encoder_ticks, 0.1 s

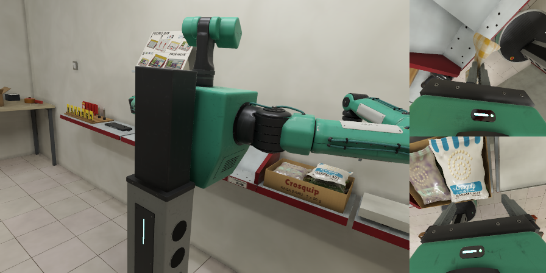R joints 93 72 -82 112 95 -99 41, 506 -402 205, 1 0 -100, 0 -100 0, 110. L joints 69 62 -62 127 88 -105 5, 448 288 153, -1 3 -100, -84 -54 -1, 5. Torso joints 602. Base. Camera -616 -511 496, 78 57 -26, 60 -79 8
3108,2869,1117,3325,3127,917,2511,110,2839,2748,1346,3495,3049,848,2109,5,602,0,0,2048

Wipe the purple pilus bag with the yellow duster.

3108,2869,1117,3325,3127,918,2511,110,2908,2669,1262,3507,3062,864,2150,0,602,0,0,2048
